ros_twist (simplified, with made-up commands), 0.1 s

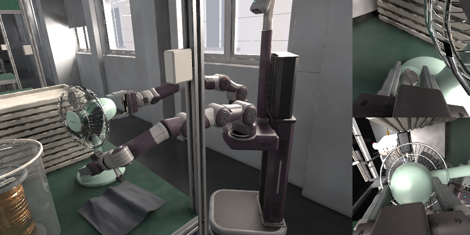R 635 353 270, 64 77 0, 0 0 -100, 85. L 702 511 59, 86 -26 -44, -29 -96 0, 42. Camera 178 1263 563, 17 -92 -34, -98 -16 -6

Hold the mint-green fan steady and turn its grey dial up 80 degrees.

right_twist: {linear: {x: 0.000, y: 0.000, z: 0.000}, angular: {x: 0.00, y: 0.00, z: 0.00}}
right_gripper: {position: 0.081}
left_twist: {linear: {x: 0.006, y: 0.004, z: 0.005}, angular: {x: -0.01, y: 0.01, z: 0.50}}
left_gripper: {position: 0.042}
